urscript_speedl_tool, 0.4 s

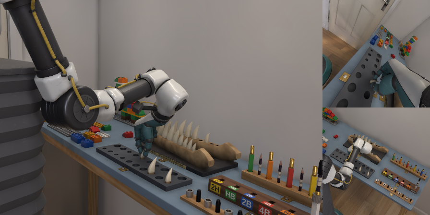R -40 356 1059, -3 100 5, -58 -6 81, 2, tips 15 35 124, 16 60 125, 7 43 74, -10 41 66, -22 39 60. Base. Camera 1195, 1 20 98, 100 -4 0

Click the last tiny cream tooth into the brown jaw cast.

speedl(in_tool([0.001, 0.001, 0.007, 0.00, 0.00, 0.00]), a=5)
rq_move(255)
set_thumb([0.000, 0.006, -0.002])
set_index([0.001, -0.007, -0.001])
set_middle([0.000, 0.000, 0.000])
set_ring([0.000, 0.000, 0.000])
set_little([0.000, 0.000, 0.000])
set_base([0.000, 0.000, 0.000])
